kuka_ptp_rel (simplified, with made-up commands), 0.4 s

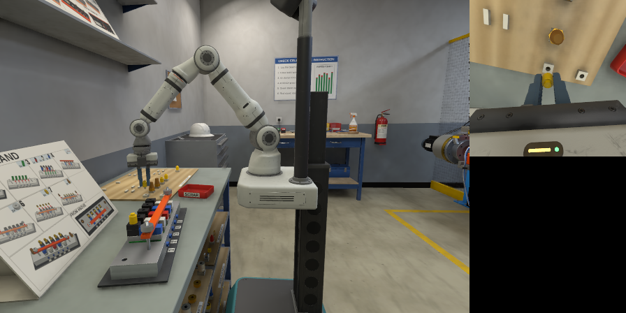R joints -19 33 107 0 40 90, 548 166 70, 0 0 -100, -94 -33 0, 17. Torso joints 527. Base. Camera 89 1102 347, 9 -98 -18, -100 -9 -2

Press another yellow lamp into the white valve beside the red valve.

PTP_REL {A1 -0.01, A2 -0.46, A3 -0.01, A4 0.00, A5 0.46, A6 0.00}
GRIP(7.8)
